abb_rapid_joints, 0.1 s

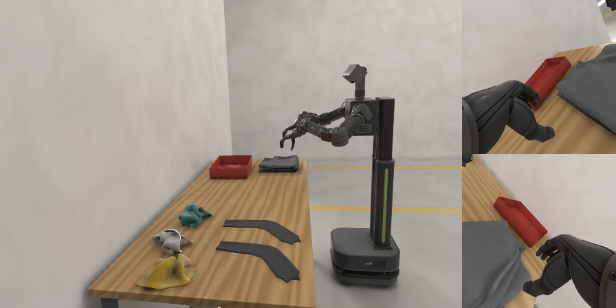R joints 54 51 -58 122 36 -70 50, 532 -147 202, 20 5 -98, 95 25 21, 51, tips 12 7 105, 18 71 105, 4 71 105, -11 72 102, -23 73 92. L joints 54 58 -60 122 39 -63 48, 532 184 200, 20 -5 -98, -94 25 -21, 50, tips 12 -8 105, 18 -71 105, 3 -71 105, -11 -72 102, -23 -73 92. Torso joints 751. Base. Camera 436 2413 676, 21 -95 -22, -98 -20 -6
T_ROB_R: MoveAbsJ [53.6,50.9,-57.9,122.0,35.6,-69.9,50.1], vmax, fine, tool0;
T_ROB_R: g_MoveTo 50.9;
T_ROB_R: Set_thumb [12.5,7.5,104.5];
T_ROB_R: Set_index [18.0,70.5,105.5];
T_ROB_R: Set_middle [3.5,71.4,105.0];
T_ROB_R: Set_ring [-10.6,71.9,102.1];
T_ROB_R: Set_little [-23.0,73.5,91.7];
T_ROB_L: MoveAbsJ [54.5,58.5,-59.6,121.9,39.3,-63.0,48.5], vmax, fine, tool0;
T_ROB_L: g_MoveTo 50.3;
T_ROB_L: Set_thumb [12.3,-8.0,104.8];
T_ROB_L: Set_index [17.6,-71.0,105.4];
T_ROB_L: Set_middle [3.1,-70.9,105.2];
T_ROB_L: Set_ring [-10.7,-72.0,102.3];
T_ROB_L: Set_little [-23.2,-73.3,91.8];
Set_torso [750.7];
Set_base [0.0,0.0,0.0];

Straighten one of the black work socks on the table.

T_ROB_R: MoveAbsJ [53.7,50.8,-57.9,122.0,35.5,-70.1,50.1], vmax, fine, tool0;
T_ROB_R: g_MoveTo 51.3;
T_ROB_R: Set_thumb [12.6,7.2,104.2];
T_ROB_R: Set_index [18.1,70.6,105.4];
T_ROB_R: Set_middle [3.5,71.2,105.0];
T_ROB_R: Set_ring [-10.6,72.5,102.1];
T_ROB_R: Set_little [-23.0,73.6,91.5];
T_ROB_L: MoveAbsJ [54.4,58.6,-59.5,121.9,39.4,-62.8,48.4], vmax, fine, tool0;
T_ROB_L: g_MoveTo 50.9;
T_ROB_L: Set_thumb [12.4,-7.7,104.8];
T_ROB_L: Set_index [17.6,-71.4,105.7];
T_ROB_L: Set_middle [3.0,-70.8,105.2];
T_ROB_L: Set_ring [-10.7,-72.5,102.3];
T_ROB_L: Set_little [-23.4,-74.0,91.7];
Set_base [2.5,24.1,0.0];
